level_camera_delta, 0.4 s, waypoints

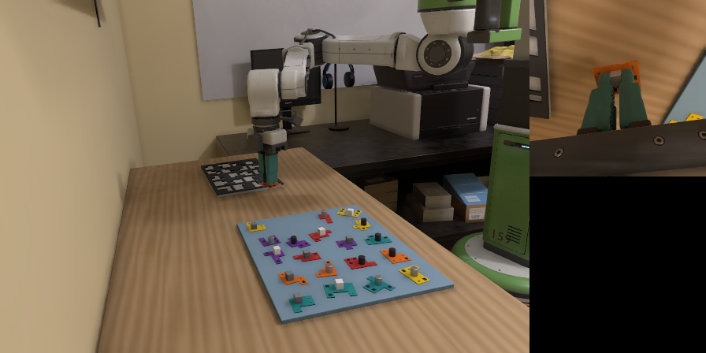R -9 336 1003, 0 100 -1, 64 -1 -77, 11. Base. Camera 404, -2 32 95, 100 6 0

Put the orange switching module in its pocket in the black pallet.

R436500635501520500496 B500500500
